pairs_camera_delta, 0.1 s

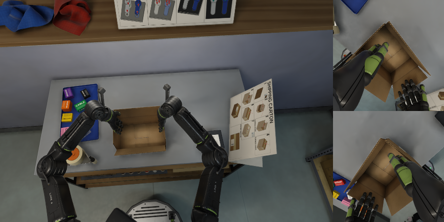R -101 38 1071, -88 23 41, 46 29 84, 30, tips 56 104 74, 27 144 97, 5 154 102, -18 145 97, -40 122 85. L -172 40 1063, 87 12 47, 48 -34 -81, 28, tips 55 -104 74, 26 -143 97, 4 -151 106, -18 -145 97, -40 -123 85. Base. Camera 1237, 1 -44 -90

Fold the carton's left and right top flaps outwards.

R: position x=+0 y=+2 z=+3 grip=-1 thumb thumb_x=+1 thumb_y=+0 thumb_z=+0 index index_x=+0 index_y=-1 index_z=+0 ring ring_x=+1 ring_y=+0 ring_z=+0 little little_x=+0 little_y=+0 little_z=-1 | L: position x=-1 y=+0 z=+0 grip=+1 thumb thumb_x=+1 thumb_y=+0 thumb_z=+0 index index_x=+0 index_y=+0 index_z=+0 middle middle_x=+0 middle_y=-3 middle_z=-4 ring ring_x=+0 ring_y=+0 ring_z=+0 | base forward=+0 left=+0 turn_left=+0.0
